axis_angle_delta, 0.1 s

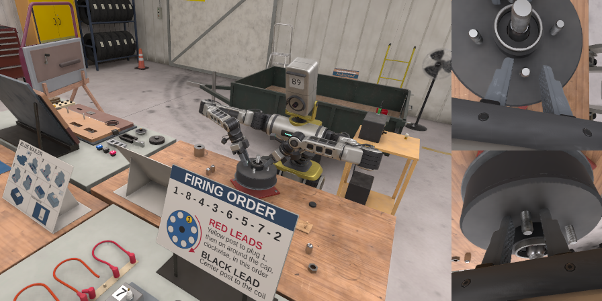R 313 -139 136, -9 46 -88, -98 -20 -1, 32. L 291 -29 160, -8 -57 -82, -99 15 0, 33. Base. Camera 1434 422 865, -75 -46 -47, -55 83 6

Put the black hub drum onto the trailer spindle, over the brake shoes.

right position: 0.0 0.0 0.7; rotation: 0.12 0.93 0.36 0.1; gripper: 3.3
left position: 1.0 1.1 2.5; rotation: 0.27 -0.01 0.96 5.2
base: 0.0 0.0 0.0
